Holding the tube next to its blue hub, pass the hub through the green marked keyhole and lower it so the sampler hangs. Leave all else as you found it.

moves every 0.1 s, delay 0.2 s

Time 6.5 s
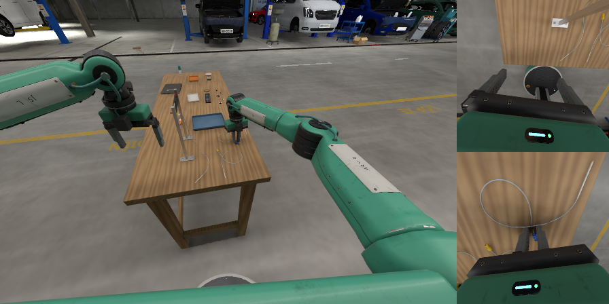C543 R510631411502600493593500537016e562569338 L432578341500600500600500507110e359539287

R500499503500505500500
R500499502501503500500
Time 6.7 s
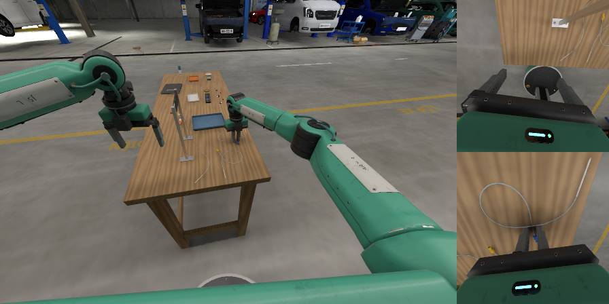C543 R509631412502600493595501532016e561569338 L432578341500600500600500507110e359539287

R500499502501502500500
R501499501
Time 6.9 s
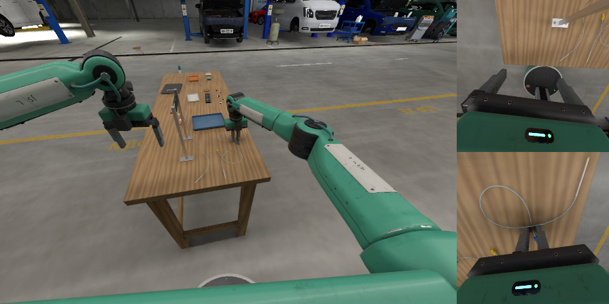C543 R509631413501600493595501530016e560569338 L432578341500600500600500507110e359539287

R501499501500501500500
hold
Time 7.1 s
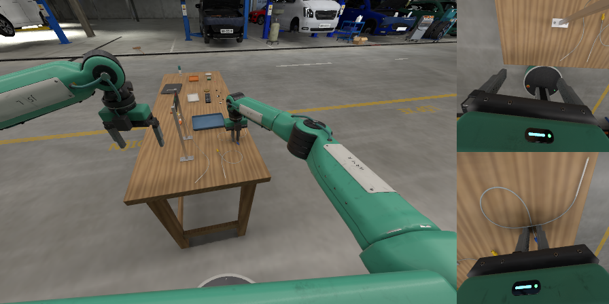C543 R509631413502600494596500529016e559568338 L432578341500600500600500507110e359539287

hold
hold
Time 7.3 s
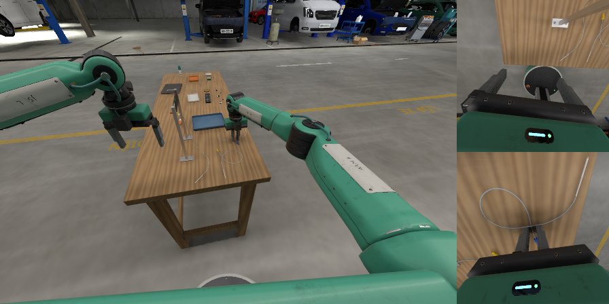C543 R509631414502600493596500529016e558568338 L432578341500600500600500507110e359539287

hold
hold
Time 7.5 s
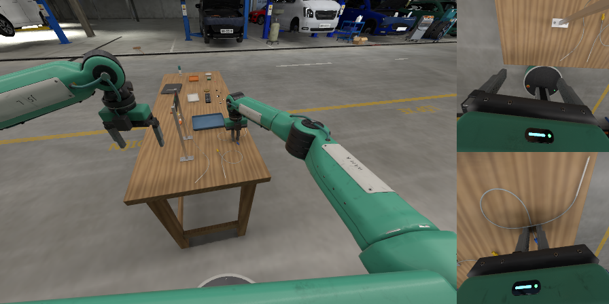C543 R509631414502600493596500529016e558568338 L432578341500600500600500507110e359539287

R501498498
hold
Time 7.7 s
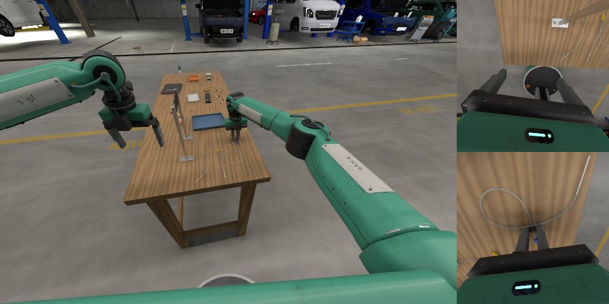C543 R509631414502600493596500529016e558568338 L432578341500600500600500507110e359539287

hold
hold
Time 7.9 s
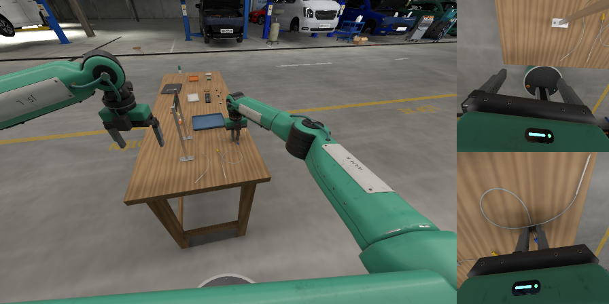C543 R509631414502600493596500529016e558568338 L432578341500600500600500507110e359539287

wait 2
R501499498500499500500
R501500498500496500500
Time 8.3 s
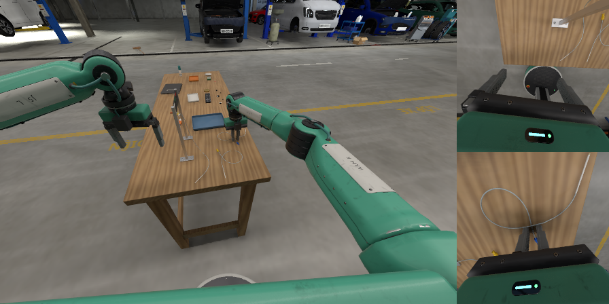C543 R509631414502600493596500529016e558568338 L432578341500600500600500507110e359539287

R501501498500495500500
R501502498
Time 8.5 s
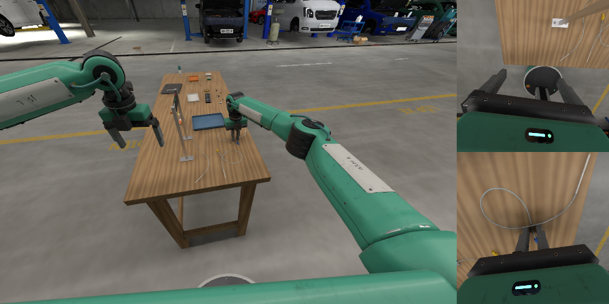C543 R509631413502600493596500530016e558568338 L432578341500600500600500507110e359539287

R501499498500500500500
hold
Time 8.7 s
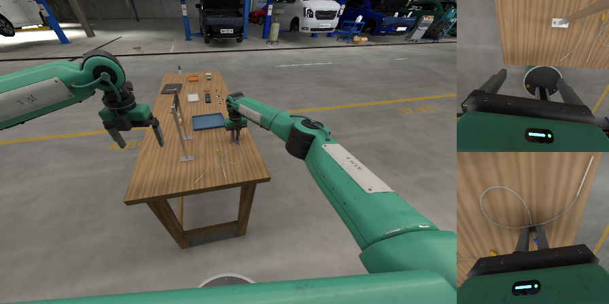C543 R509631413502600493594500533016e558568338 L432578341500600500600500507110e359539287

R501499499500500500500
hold
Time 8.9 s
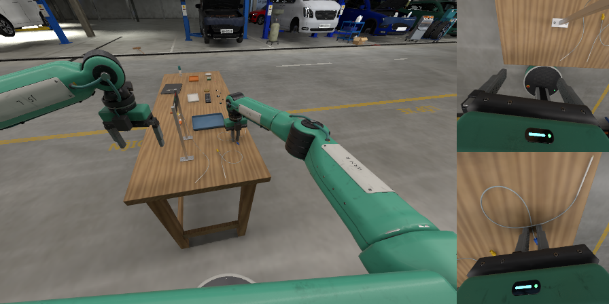C543 R509631413502600493595500533016e557568338 L432578341500600500600500507110e359539287

hold
R501499498
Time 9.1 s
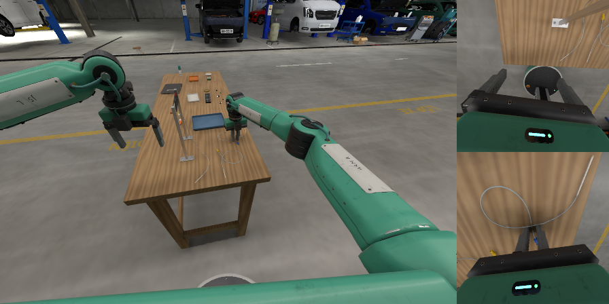C543 R509631414502600493594500533016e557568338 L432578341500600500600500507110e359539287

R501499498500500500484
hold
hold
